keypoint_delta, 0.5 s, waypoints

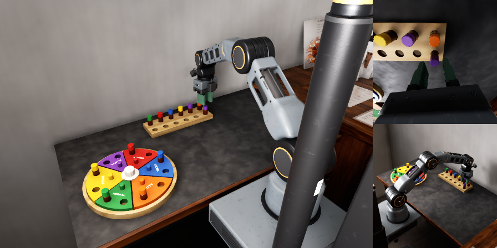R 67 532 1052, 0 100 0, 76 0 65, 34. Base. Camera 621, -2 53 85, 100 3 0

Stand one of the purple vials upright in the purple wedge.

R500531497525500525474499481 B500500500
